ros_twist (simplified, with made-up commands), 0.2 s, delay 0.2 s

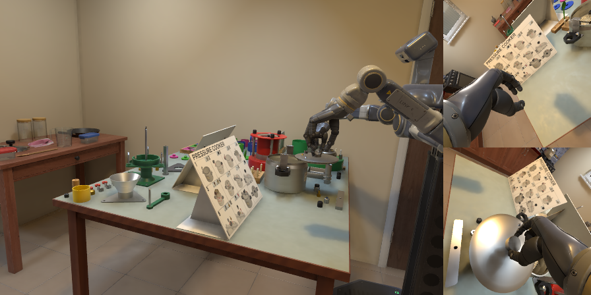R 399 40 198, 1 0 -100, 62 78 1, 20, tips 16 23 124, 18 71 126, 6 45 62, -11 43 56, -22 41 51. L 379 493 313, 0 0 -100, -98 21 0, 21, tips 15 -29 124, 24 -65 125, 6 -65 126, -10 -40 66, -22 -39 60. Base. Camera 368 1457 493, 32 -92 -21, -94 -33 4

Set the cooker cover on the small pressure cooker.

right_twist: {linear: {x: 0.161, y: -0.022, z: -0.006}, angular: {x: 0.00, y: 0.00, z: 0.00}}
right_gripper: {position: 0.005}
right_thumb: {thumb_x: 0.000, thumb_y: 0.000, thumb_z: 0.000}
right_index: {index_x: 0.000, index_y: 0.000, index_z: 0.000}
right_middle: {middle_x: 0.000, middle_y: 0.000, middle_z: 0.000}
right_ring: {ring_x: 0.000, ring_y: 0.000, ring_z: 0.000}
right_little: {little_x: 0.000, little_y: 0.000, little_z: 0.000}
left_twist: {linear: {x: 0.000, y: 0.000, z: 0.000}, angular: {x: 0.00, y: 0.00, z: 0.00}}
left_gripper: {position: 0.021}
left_thumb: {thumb_x: 0.000, thumb_y: 0.000, thumb_z: 0.000}
left_index: {index_x: 0.000, index_y: 0.000, index_z: 0.000}
left_middle: {middle_x: 0.000, middle_y: 0.000, middle_z: 0.000}
left_ring: {ring_x: 0.000, ring_y: 0.000, ring_z: 0.000}
left_little: {little_x: 0.000, little_y: 0.000, little_z: 0.000}
cmd_vel: {linear: {x: 0.000, y: 0.000}, angular: {z: 0.00}}
